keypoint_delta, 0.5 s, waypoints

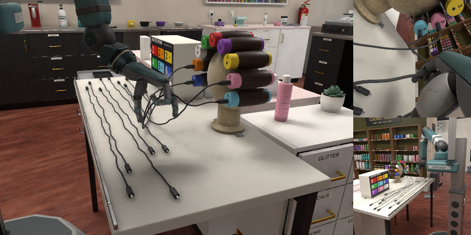R -43 259 686, 16 91 -37, 99 -16 2, 49, tips 15 3 125, 14 90 125, 6 43 74. Camera 370, 1 36 93, 100 -2 0

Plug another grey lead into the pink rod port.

R511553506497500501506498502t500500500i499500500m501500500
